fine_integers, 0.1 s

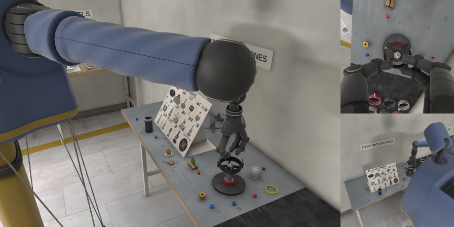R 637 -503 158, 2 -1 -100, 100 8 2, 18, tips 0 -21 159, 15 19 160, -15 19 160. Base. Camera -54 -1106 797, 49 74 -45, 82 -57 -3
63682,-50295,15834,21116,22966,98,1781,0,-2106,15857,1517,1935,16049,-1517,1915,16030,0,0,0

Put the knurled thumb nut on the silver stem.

63721,-50299,17067,21136,22986,52,1729,0,-2093,15858,1517,1892,16044,-1517,1868,16021,-1,0,-1
